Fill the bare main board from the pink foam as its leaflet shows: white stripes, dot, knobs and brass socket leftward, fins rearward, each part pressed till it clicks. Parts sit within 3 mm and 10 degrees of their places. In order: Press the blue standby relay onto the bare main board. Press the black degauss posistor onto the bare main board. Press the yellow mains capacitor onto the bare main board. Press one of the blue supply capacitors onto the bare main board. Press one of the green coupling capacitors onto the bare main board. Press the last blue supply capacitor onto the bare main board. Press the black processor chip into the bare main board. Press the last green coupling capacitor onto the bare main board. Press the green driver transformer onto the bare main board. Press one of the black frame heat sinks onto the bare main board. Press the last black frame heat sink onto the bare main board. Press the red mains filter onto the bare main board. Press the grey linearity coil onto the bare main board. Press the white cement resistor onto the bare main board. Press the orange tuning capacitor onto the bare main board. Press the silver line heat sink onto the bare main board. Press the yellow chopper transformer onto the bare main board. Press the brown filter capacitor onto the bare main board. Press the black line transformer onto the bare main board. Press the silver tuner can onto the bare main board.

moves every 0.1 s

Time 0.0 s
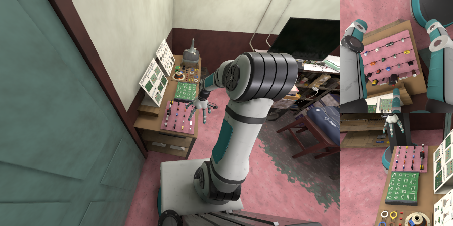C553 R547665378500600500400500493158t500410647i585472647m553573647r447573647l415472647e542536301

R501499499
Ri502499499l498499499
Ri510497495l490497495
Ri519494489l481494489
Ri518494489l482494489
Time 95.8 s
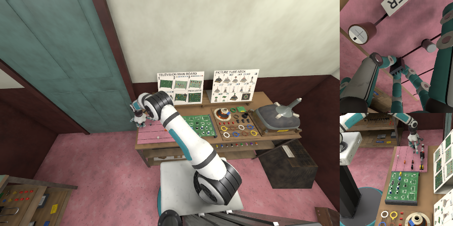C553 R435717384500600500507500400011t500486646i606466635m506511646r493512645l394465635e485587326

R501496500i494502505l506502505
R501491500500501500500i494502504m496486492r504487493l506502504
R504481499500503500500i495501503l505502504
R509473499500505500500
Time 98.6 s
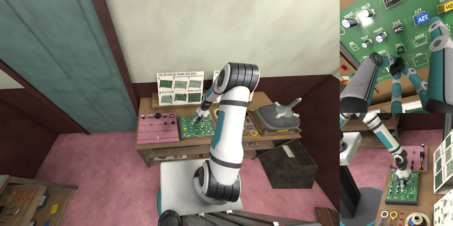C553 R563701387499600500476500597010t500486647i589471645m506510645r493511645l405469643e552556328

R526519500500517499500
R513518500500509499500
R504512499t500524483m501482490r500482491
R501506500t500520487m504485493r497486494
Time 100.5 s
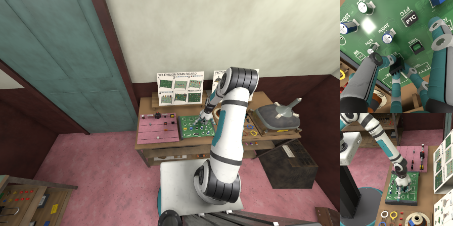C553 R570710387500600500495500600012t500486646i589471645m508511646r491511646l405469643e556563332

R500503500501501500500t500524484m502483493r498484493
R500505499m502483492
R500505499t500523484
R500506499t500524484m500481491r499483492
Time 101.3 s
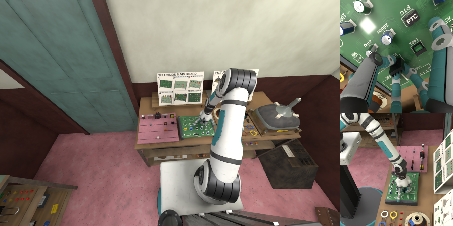C553 R570712388500600500496500600011t500486646i589471645m507511646r492511645l405469643e557564333

R500497500
R499497500500500500500t500524484m491481487r510482487
hold
hold
R500497500t500513492m496490494r505491494l497499498
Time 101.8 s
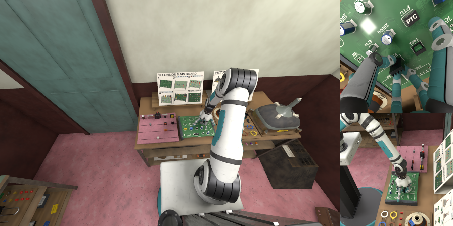C553 R570711387500600500496500600011t500486646i589471645m505511645r493512645l405469643e556564332

R500496500t500501500m499500500r501500500l499500500
Rt500499500m500501500r500501500
R500496500m500501500
R500494499t500500499m501500499r500500499
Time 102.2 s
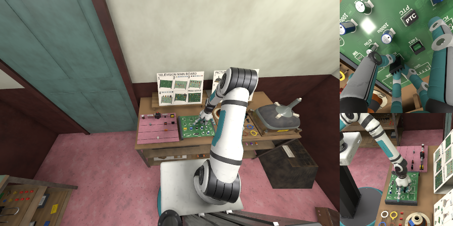C553 R570710387500600500496500600015t500483647i589471645m506513646r492513646l405469643e556563332

R500491499t500500499i502500499m501501500r499501500
R499484499t500496499i506498497m504504500r497504500l496499497
R498479499t500492499i514495492m506506500r495506500l490497493
R491479500t500493500i514495492m506505500r496505501l487496491
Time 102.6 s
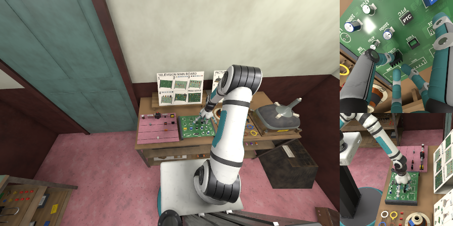C553 R569704387500600500496500600026t500478646i598468640m510517646r489517645l399468639e555559329

R481483500t500496501i512496492r497503501l487496490
R466490501i510497492r498501501l494498494
R455496501500499500500i508498493l496498496
R448499501i506498495l496498496
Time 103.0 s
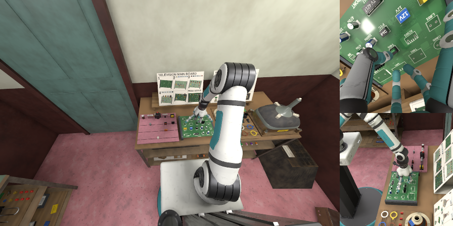C553 R556700388500600500496500600031t500476647i609465632m513519646r486519646l391465633e548556327

R446499501
R446499502
R446500502500499501500
R446501502
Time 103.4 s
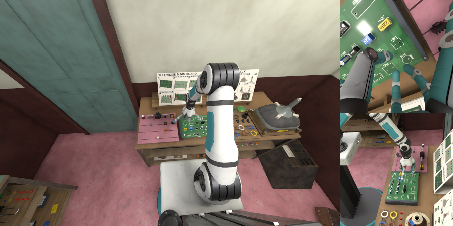C553 R530700389500600500495500600031t500476647i612463629m513519646r486519646l388463629e536556328

R446503501500499500500
R447508501
R451514502500499501500
R462519501
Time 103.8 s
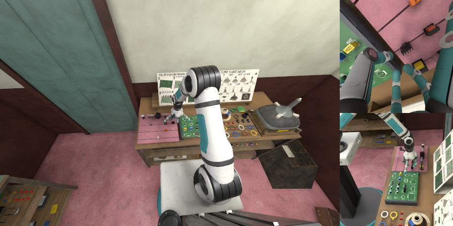C553 R509705390501600500493500600031t500476647i612463629m513519646r486519646l388463629e524560330

R475518501
R488512500
R496506500
R500502499
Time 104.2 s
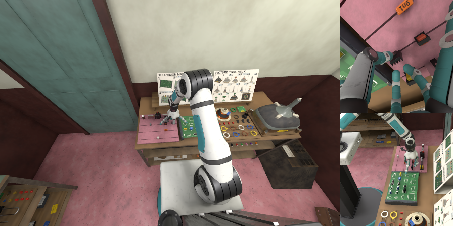C553 R503710390500600500493500600031t500476647i612463629m513519646r486519646l388463629e520565333

hold
hold
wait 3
R502499499
hold
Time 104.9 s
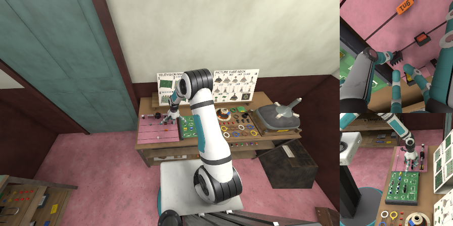C553 R503710390500600500493500600031t500476647i612463629m513519646r486519646l388463629e520565333

hold
hold
R501507499t500504499m499498500r502498500
R500515498500501500500t500506499m498497500r503496500
R500516498t500505500
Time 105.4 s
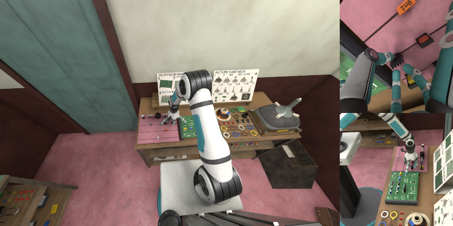C553 R503713390500600500494500600027t500479646i612463629m513518646r487518647l388463629e520567334

R501512499t500504500m498497500r503496500
R501506499t500504500m498497500r503496500
R501502499t500505500m498497500r503496500
Rt500504500m498496500r503496500
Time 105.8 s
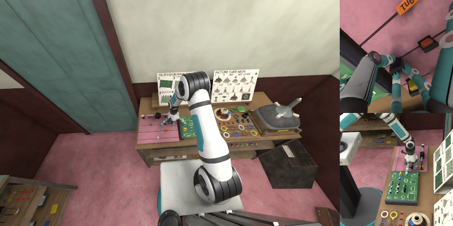C553 R503717390500600500494500600019t500483646i612463629m511515646r490514647l387463629e519569336

Rt500499500m498496500r500499499
Rt500501499m500499500r501498499
Rt500511495i498501502m496494496r506492495l502501502
Rt500521488i494502505m491488491r510486490l505502505
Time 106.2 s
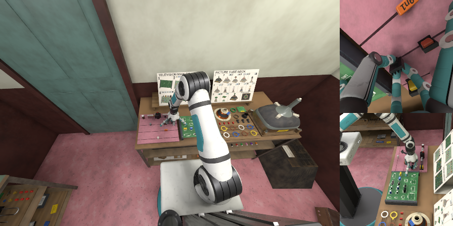C553 R504717390500600500494500600014t500485647i612464630m509513646r492512647l387463629e519569336

Rt500526482m488483486r513481485l506502505
Rt500524483i494502505r511480485l506502505
R501496500i494502505m492484489l506502505
R502492500i494502505r510479486l506502505
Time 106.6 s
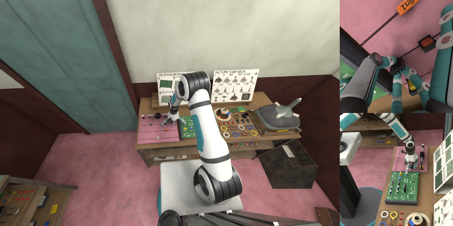C553 R504717390501600500494500600011t500487646i605466636m506512644r494512646l390464632e519569335

R509484499i494502504l506502505
R519477497i494502504r509479486l506502505
R532472495i494502504m493484490l506502504
R543473494i493502504l506502504
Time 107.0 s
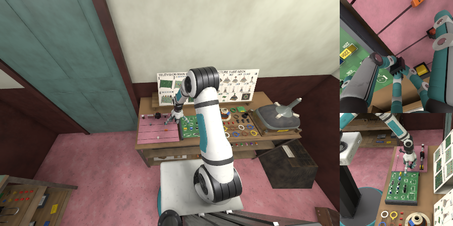C553 R513707389500600500494500600011t500487646i597468641m506512645r493512646l399467639e524562332

R550480494m494483490l506502504
R552489494500499500500r509478486l507502504
R551500494i496501502
R547508494
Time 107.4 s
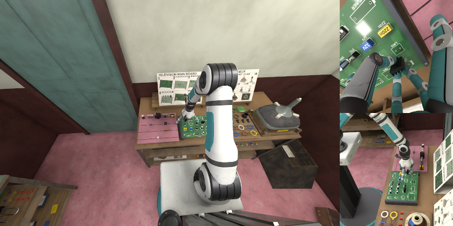C553 R534704387499600500493500600011t500487646i592470644m506512645r494512646l406469643e536557329

R537513495i497501501m494483489r508478485l504501502
R525513496
R513510498l504501502
R504505499
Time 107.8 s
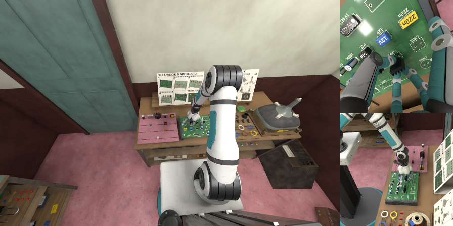C553 R543709385500600500493500600011t500486646i589471645m506512645r494512646l409470645e542559331

R501502499m495483490r507478486l502501501
hold
hold
hold
R501500499500502500500r506477486
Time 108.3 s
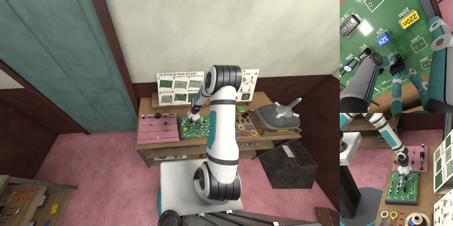C553 R544709385500600500493500600011t500486646i589471645m506511645r493512646l411471645e542560332

R502501498500504500500
R501503498500504500500
R501504499m497483490
R500505500
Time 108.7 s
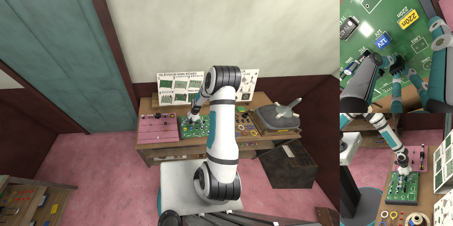C553 R544711385500600500498500600011t500486646i589471645m506511645r493511646l411471645e542561332

R501505499
R501506499
R501508499
Rm498484491r505477486
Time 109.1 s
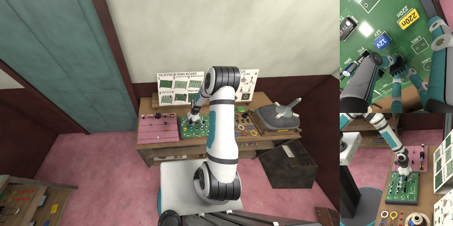C553 R544712386500600500498500600010t500486646i589471645m506511644r493511646l411471645e542562334

Rm491485489r512482486
R501501498
R501497498
R501497499
hold
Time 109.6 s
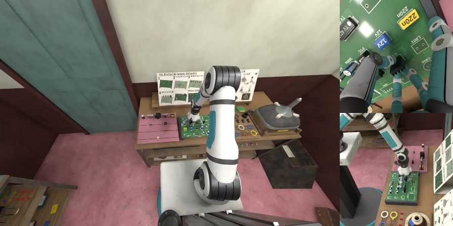C553 R544711385500600500498500600011t500486646i589471645m506512645r494512646l411471645e542561333

hold
Rt500513493m495491495r506490494
R501497499t500499500m500499500r500499500
R501496499m500501500r500501500
R501496499m500500499r500500499
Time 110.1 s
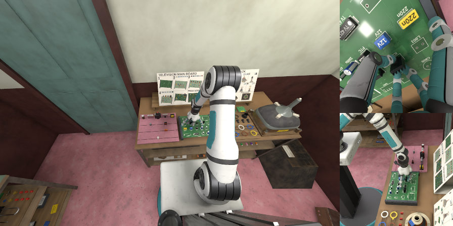C553 R544711385500600500498500600013t500484646i589471645m507513646r493513647l411471645e542561332

R501494499t500500499m500500499r500500499
R500491499t500499499m500500499r499500499
R500484499t500495499i502500499m503503499r497503499l498500499
R498479499t500491500i511497494m506507500r492508499l488496493
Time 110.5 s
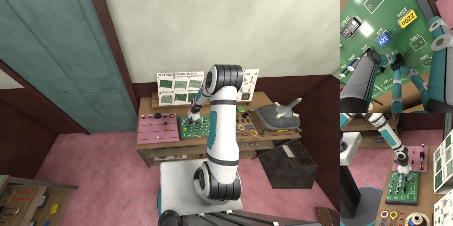C553 R544708385500600500498500600016t500483646i589471645m508514645r492514646l411471645e542558330

R489480500t500492501i516495491m507507501r492508500l484495490
R478485501500499500500i514495491m505505502r495505501l485495490
R464491502i512496491r498501501l488496491
R453496503500499500500i509497493l491497493
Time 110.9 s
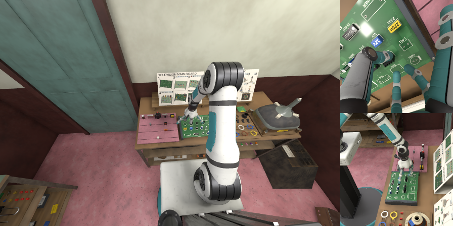C553 R535701386500600500497500600035t500475646i606466635m514521646r485522646l394466635e537555327

R446499503l494498495
R445500503500498500500i504499497l497499497
R445501503
R445504503500499501500
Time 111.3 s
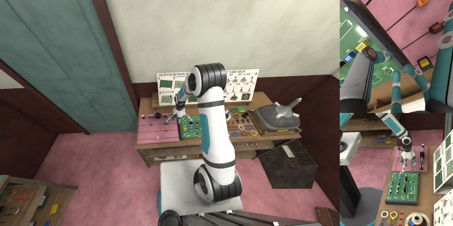C553 R512701387501600500495500600035t500475646i613463629m514521646r485521646l388464630e525557327

R446510503500499501500
R449517503500498501500
R460520502
R472520501
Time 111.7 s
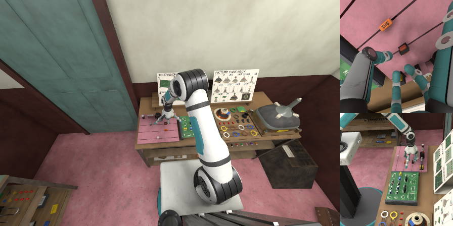C553 R492706389501600499493501600035t500475646i612464630m514521646r485521646l388464629e513565330

R486514500501500501500
R495507500
hold
hold
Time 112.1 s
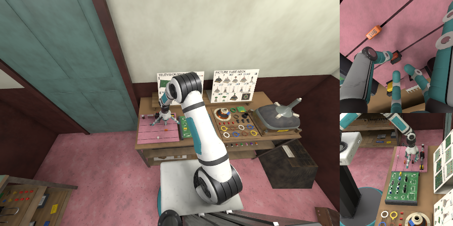C553 R486712389500600500493500600035t500475646i612464630m514521646r485521646l388464629e511568332

hold
R501505499t500503500m499497500r502497500
R501511498500499500500t500505500m498496500r503496500
R501512498
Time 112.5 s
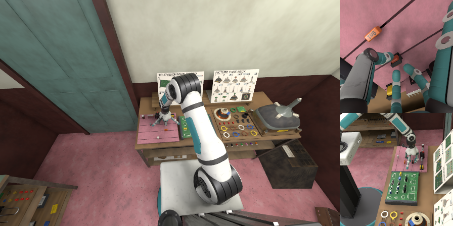C553 R486714389500600500493500600030t500477646i612464630m514519647r486519647l388464629e510570333

R501509499t500505500m497496500r503496500
R501504500t500505500m497496500r503496500
R501501499t500505500m497496500r503496500
Rt500505500m497496500r503496500
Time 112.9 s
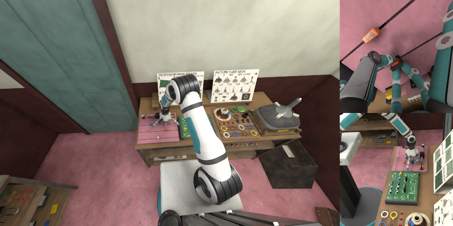C553 R486717389500600500492500600019t500483647i612464630m511515647r490514647l388464629e510571334

Rt500499500m498498500r503496500
Rt500505497m497496497r503496497
Rt500515491i498501502m492489492r508489492l503501503
Rt500524484i495502504m489484487r511484487l506502505
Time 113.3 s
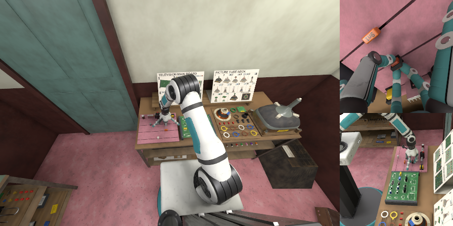C553 R486717389500600500492500600015t500483646i612464630m509513646r492513646l388464630e510571334

Rt500525483i492502506m489483487r511482486
Ri493502505m490483488r510482487l506502505
R501495500i494502505l506502505
R501491500i494502504l506502504
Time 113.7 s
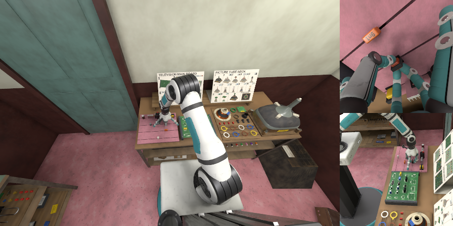C553 R486716389500600500492500600013t500485646i603467637m508512645r493513646l396466637e510571333

R504482499i494502504r509482487l506502504
R509475498i494502504l507502504
R521471498i493502504m491483489r509481487l507502504
R534473497l507502504
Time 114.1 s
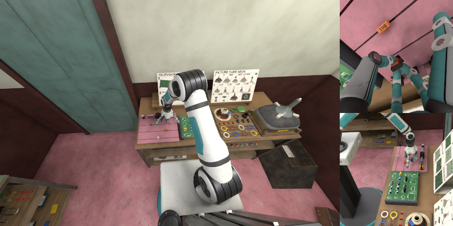C553 R493706388500600500492500600013t500485646i595469642m508512645r493513645l404469641e514564330

R546481495r508481487l506502503
R553491494i497501502l505502503
R555500494
R554507495500501500500
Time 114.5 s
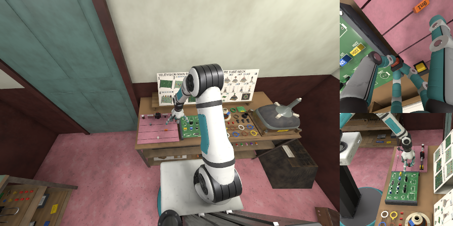C553 R511703387500600500492500600013t500485646i592470644m508512645r492512645l409471644e525558328

R549513495
R542514495i501500499m492483489r508481487l501500501
R528510497
R515506498
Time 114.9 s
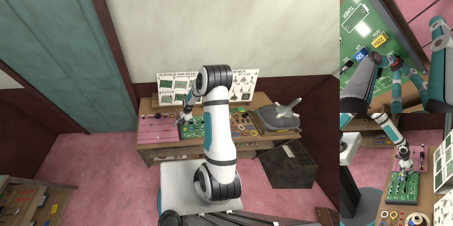C553 R528708385499600500493500600013t500485646i591470644m508512645r492512645l410471645e533559331

Ri498500500r507480487
hold
hold
hold
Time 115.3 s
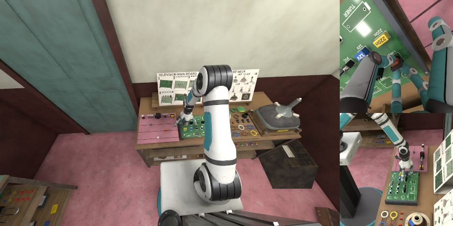C553 R530709385500600500493500600013t500485646i589471645m508512645r492512645l411471645e534560331

R501500499500503500500
R502501498500505500500
R502503498500504500500
R501504499
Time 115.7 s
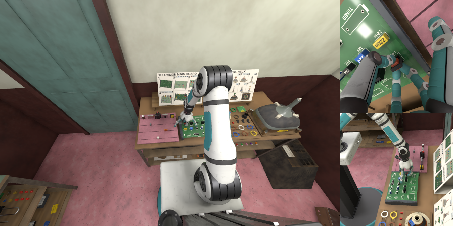C553 R530710385500600500498500600013t500485646i589471644m508512645r492512645l411471645e534560332

R500505500i500501501m493483489r507480487
R500506499
R501505499
R501507499
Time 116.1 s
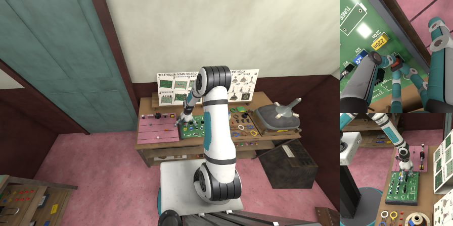C553 R530711385500600500498500600013t500485646i590471645m508512645r492512645l411471645e534561333

hold
Rm489484488r511483487
R501501498
R501497498
R501497499
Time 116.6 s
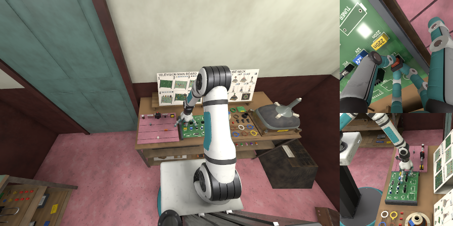C553 R530711385500600500498500600013t500485645i589471645m508512645r493513645l411471645e534561332

hold
hold
R501497499t500512493m494491494r505490494
R501496499t500499500m500499500r500499500
Rm500501500r500501500
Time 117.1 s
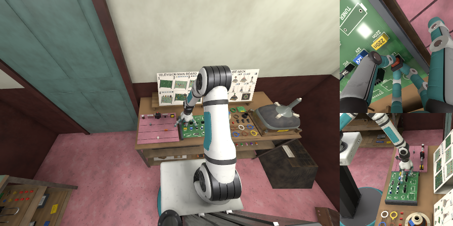C553 R530711385500600500498500600014t500485646i589471645m508513645r492513646l411471645e534561332

R501496499
R500494499t500500499m500500499r500500499
R500492499t500499499m501500499r499500499
R497487499t500495499i502499499m504503499r496504499l498499499
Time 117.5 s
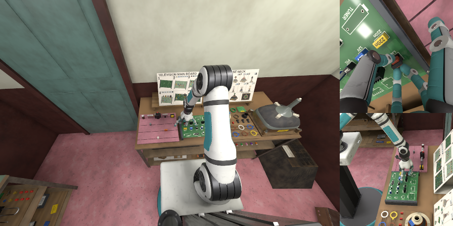C553 R530709385500600500498500600018t500482646i589471645m508515646r492515646l411471645e534559331

R493484499t500494500i512496493m505505500r495505500l488496493
R481486500t500495501i516494490m504504501r495504501l487496492
R468491500500499500500i516495489l487496492
R455495501t500499501i512496491m502501501l488496491
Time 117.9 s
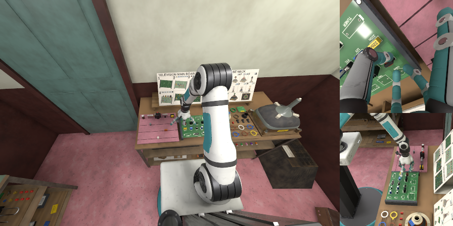C553 R522704385500600500498500600030t500476646i603466637m513519646r487519646l398467638e530557328

R449498500i509497493l490497492
R447499500500499501500l495498495
R446499500l496499497
R446499500500499501500i501499498l496499496
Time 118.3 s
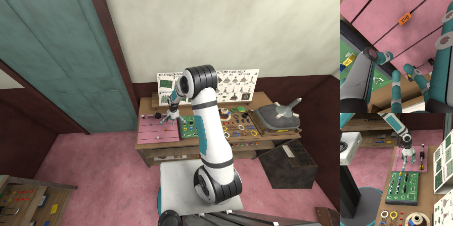C553 R502703385500600500497500600031t500476647i611464631m514519646r486519646l392465633e519559327

R446499501500499500500i502499498
R447500501500498500500i503499497l497499497
R447502500
R447506500500499501500i502500498
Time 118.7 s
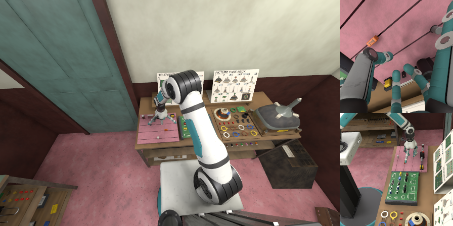C553 R479703386501600500495500600031t500476647i612464630m514519646r486519646l388464630e507564327

R447511500
R453516500500499501500
R461517500i503499497
R475512500
